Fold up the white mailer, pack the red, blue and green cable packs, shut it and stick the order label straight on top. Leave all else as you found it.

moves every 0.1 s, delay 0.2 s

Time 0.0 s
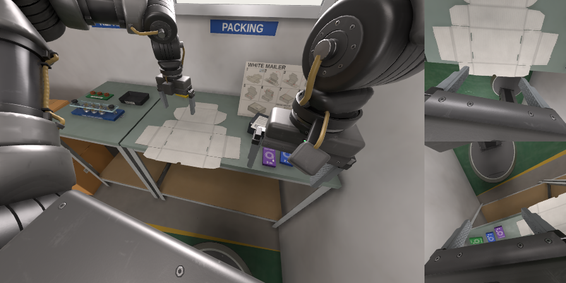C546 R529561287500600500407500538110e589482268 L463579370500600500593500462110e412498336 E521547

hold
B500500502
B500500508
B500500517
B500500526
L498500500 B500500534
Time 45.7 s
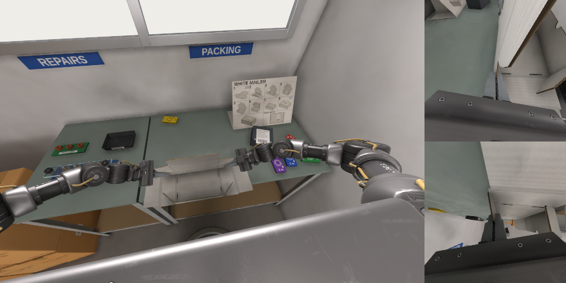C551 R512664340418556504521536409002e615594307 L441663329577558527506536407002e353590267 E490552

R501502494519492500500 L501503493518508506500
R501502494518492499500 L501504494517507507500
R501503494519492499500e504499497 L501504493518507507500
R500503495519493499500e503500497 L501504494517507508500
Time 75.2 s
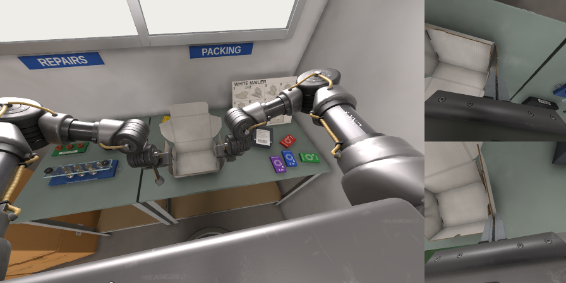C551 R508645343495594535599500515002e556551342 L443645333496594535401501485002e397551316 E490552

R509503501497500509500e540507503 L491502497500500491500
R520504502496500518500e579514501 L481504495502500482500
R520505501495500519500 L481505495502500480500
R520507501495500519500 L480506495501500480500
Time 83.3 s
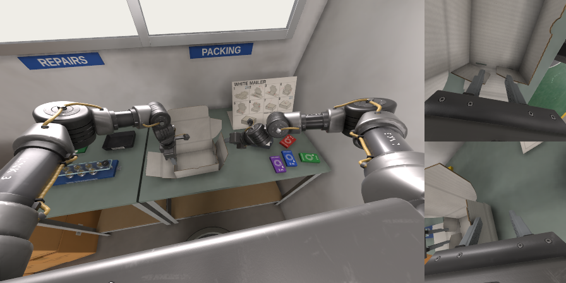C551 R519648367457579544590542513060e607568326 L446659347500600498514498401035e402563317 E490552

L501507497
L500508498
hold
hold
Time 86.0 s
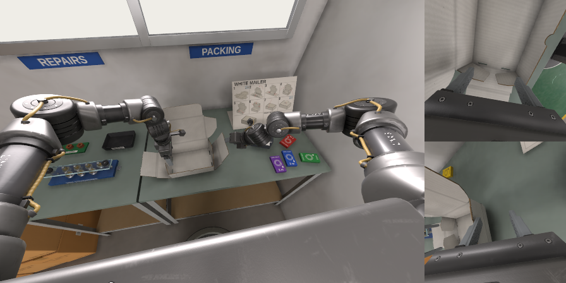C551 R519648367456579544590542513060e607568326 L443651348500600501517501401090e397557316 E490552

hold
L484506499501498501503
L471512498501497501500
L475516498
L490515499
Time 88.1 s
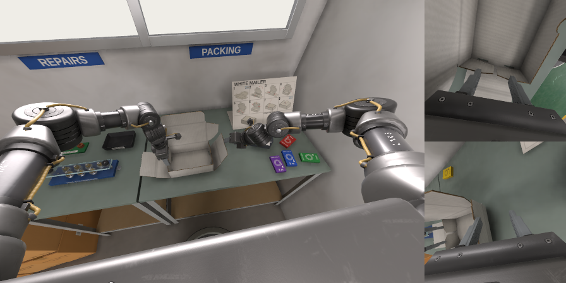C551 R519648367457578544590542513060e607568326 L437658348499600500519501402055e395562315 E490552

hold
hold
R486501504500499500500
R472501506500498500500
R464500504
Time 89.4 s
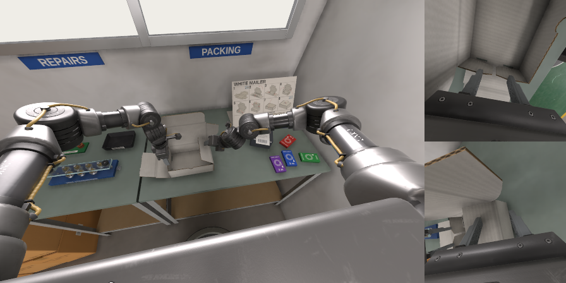C551 R491654366456579544590541515060e581575336 L437658348500600500519500402054e395562315 E490552

R495520499503500485500
R498512500502500488500
R500506501
hold
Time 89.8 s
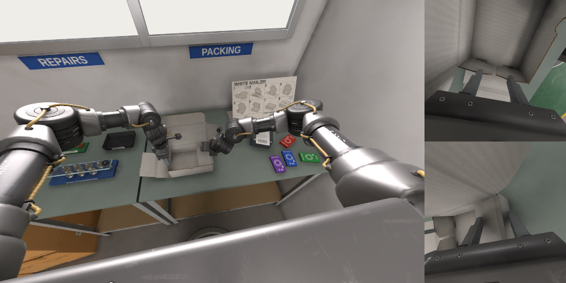C551 R487662365468583545595527516055e568577337 L437658348500600500519500402054e395562315 E490552

hold
hold
hold
R502508502502500492490
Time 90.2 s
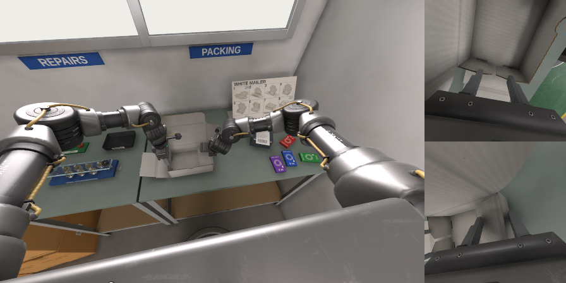C551 R487662365469584545595526516055e567577338 L437658348500600500519500402054e395562315 E490552

R504516502503500484479
R504521502503500481500
R505522502503500483479
R504516501502500489500
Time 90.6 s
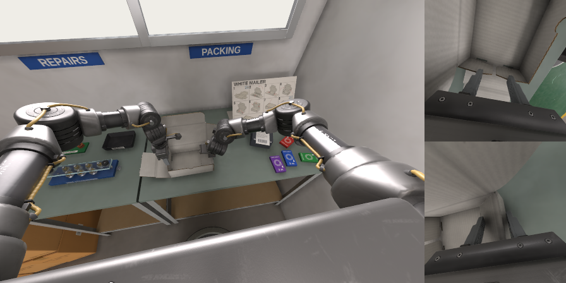C551 R489666366483586548598509517034e557578338 L437658348500600500519500402054e395562315 E490552

R502510501500500496492
R504506501
R505506502499500500490
R505507502500500498490
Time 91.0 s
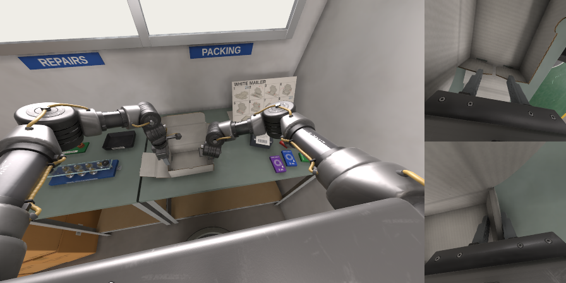C551 R490669366490586550599501517024e553579338 L437658348500600500519500402054e395562315 E490552

R506507502500500497490
R506507502500500497490
R507508502500500497490
R507508502500500497490
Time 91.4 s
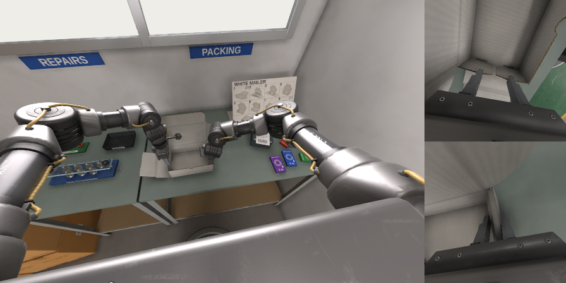C551 R491669366489586550599502517021e554579338 L437658348500600500519500402054e395562315 E490552

R506508502500500497490
R506508502499500496490
hold
R504508502499500497492
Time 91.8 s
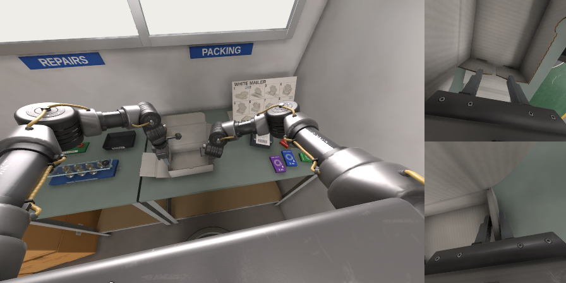C551 R491669366489586550599502517016e555579338 L437658348500600500519500402054e395562315 E490552

R503507501500500498493
R502507501500500499495
R501507501499500499495
hold
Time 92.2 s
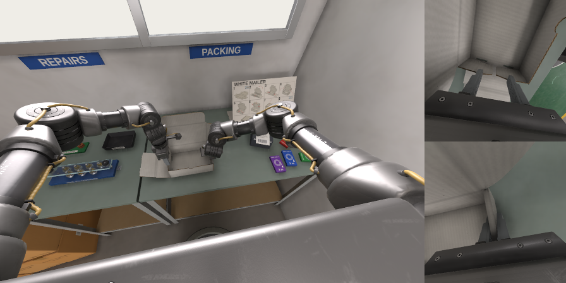C551 R492669366492586550599500516009e554579338 L437658348500600500519500402054e395562315 E490552

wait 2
R501509501
R501512501
R500514501
R500516501
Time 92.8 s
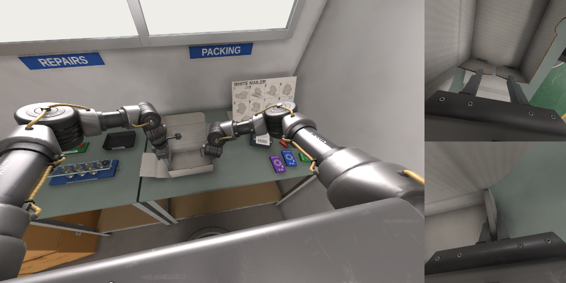C551 R492670367492586550599500516009e553580338 L437658349500600500520500402054e395562315 E490552

R500517501
R500516501499499500510
hold
hold
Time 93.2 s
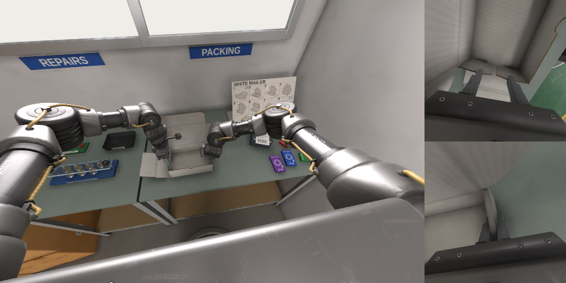C551 R492670367492586550599499516009e553580338 L437658349500600500520500402054e395562316 E490552

R500518501
R500518503502500501500
R500517503503500501491
hold
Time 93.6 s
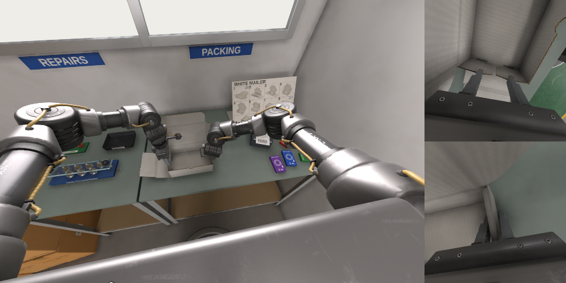C551 R492672366492588546599500517019e552580338 L437658349500600500519500402054e395562316 E490552

hold
R500515505
hold
hold
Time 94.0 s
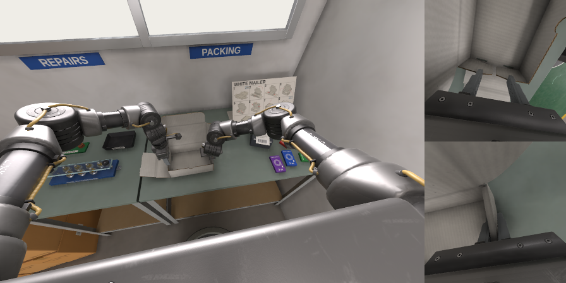C551 R492672366493589544599500517011e552580338 L437658349500600500519500402054e395562316 E490552

hold
R500507505 L496488500502504500497
R500500505507500502503e503498501 L491473500505508500493
R499499505e502498501 L486469501508512501500
R499500504506500501497 L484478498509514501488
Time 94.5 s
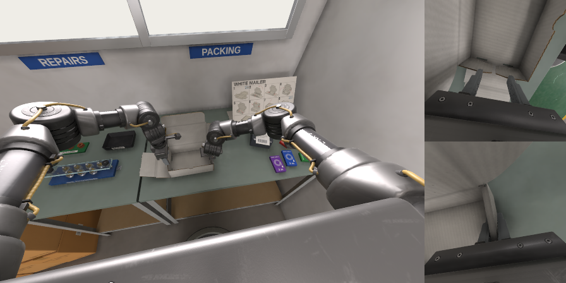C551 R492671365493589545599500517011e553579337 L436653348500600504514504401054e391558313 E490552

L483484497510516501500
L482489497511516501496e472488484
L481493497511516501500
L480495496511516501495
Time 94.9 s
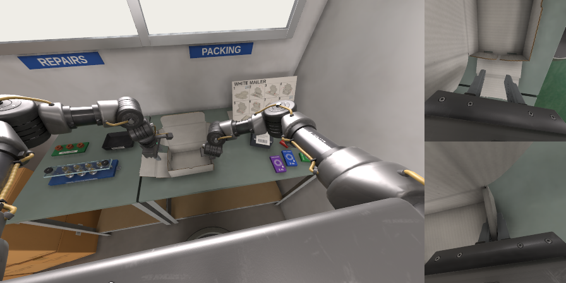C551 R492671366492588547599500517010e552579337 L429646347501598518493518402038e380552308 E490552

L479497495510516501500
L479498494510516501495
L479501493510516500500
L478502493511516500495
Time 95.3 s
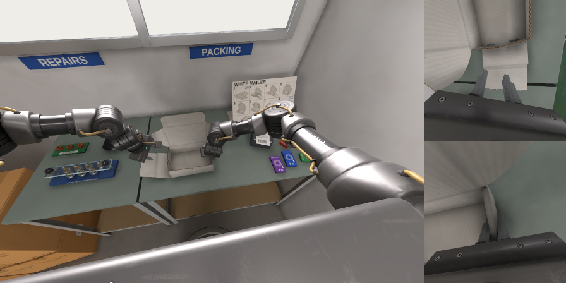C551 R492671366492588547599500517010e553579337 L421644345505595531471532410028e367552299 E490552

L478502493511516501500
L479502493511516501496
L479502493511517501500
L479502494511516501495
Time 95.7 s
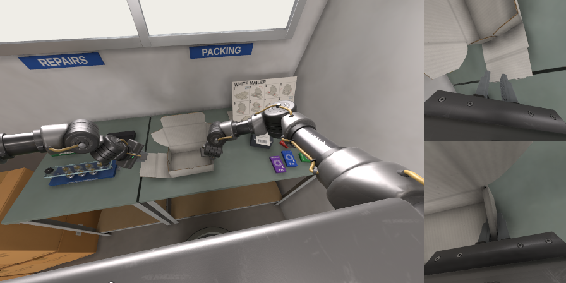C551 R492671366492588547599500517010e553579337 L412645342513589543452544424019e353555284 E490552

L479502494511516501500
L480503495510516500496
L482506496510517500500
L485508497511517501497
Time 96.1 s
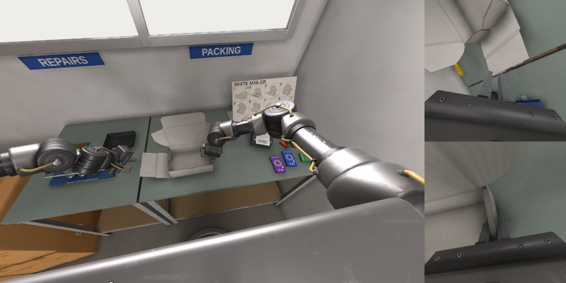C551 R492671366492588547599500517010e553579337 L403646340524582552436553444010e344559267 E490552

L489512499511516501500
L492516501511516501495e497510488
L496520503511516501500e501513497
L498521503511515501500e502514499
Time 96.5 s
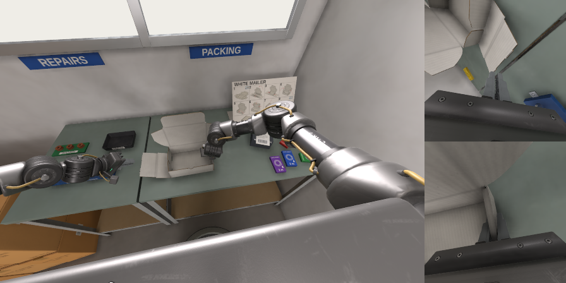C551 R492671366492588547599500517010e553579337 L398650339536574557426560469000e340563259 E490552

L499514503507510500500
hold
hold
hold
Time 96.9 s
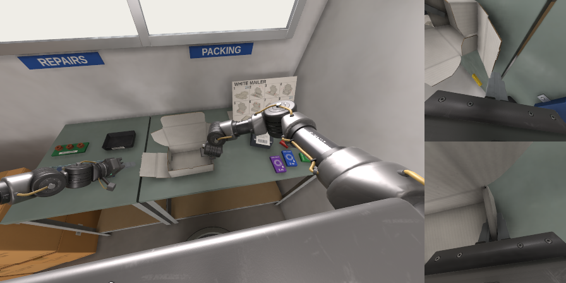C551 R492671366492588547599500517010e553579337 L398655340544568558422562486000e341566259 E490552

hold
hold
L501500501
hold
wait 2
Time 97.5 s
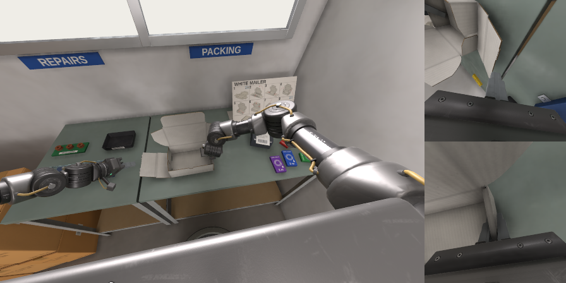C551 R492671366492588547599500517010e553579337 L398655340544568558422562486000e341566259 E490552

L503515501
L507529502
L514534502
L518526504500500501510
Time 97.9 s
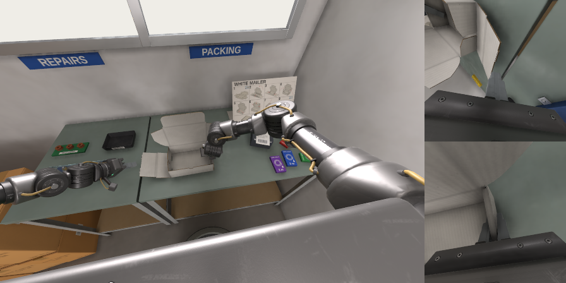C551 R492671366492588547599500517010e553579337 L399661340544568558422562486000e343570261 E490552

L518505504500500503506
L516483505500500505516
L515471508499500507500
L515471513498500509532e503478519
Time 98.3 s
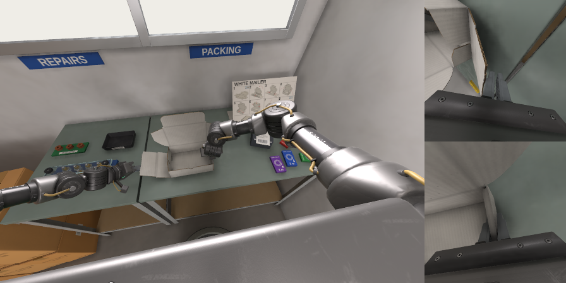C551 R492671366492588547599500517010e553579337 L406664342542570558420559487005e346573266 E490552

L516474518498500510500
L517477520498500510533
L519481521498500508500
L521484521498500506509
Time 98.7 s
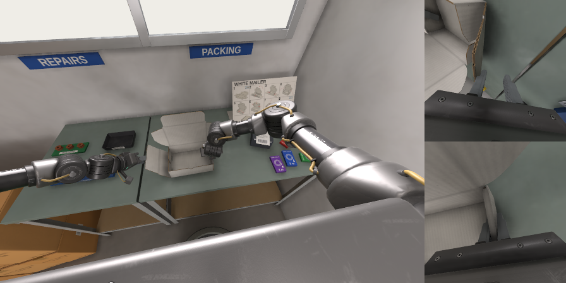C551 R492671366492588547599500517010e553579337 L412653348532576557413548485051e348565275 E490552

L526490517499500504500
L530495513
L533501509e521501526
L533506508
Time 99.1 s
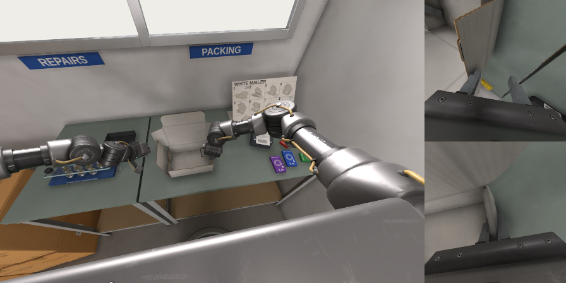C551 R492671366492588547599500517010e553579337 L423648354527578556411542485060e356563286 E490552

L532511507
L530516506
L526522505499500502500
L521527504499500505495
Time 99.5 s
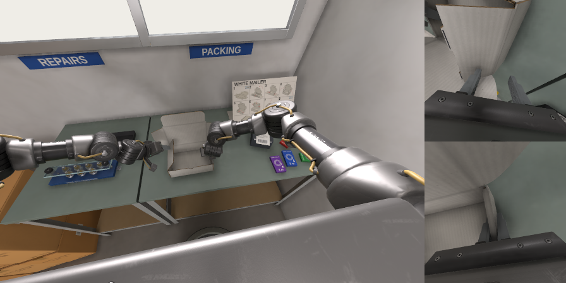C551 R492671366492588547599500516010e553579337 L435652357527578556411542485059e365566295 E490552

L513526502497500510500
L505521500496500514500
L500512500498500512500
hold
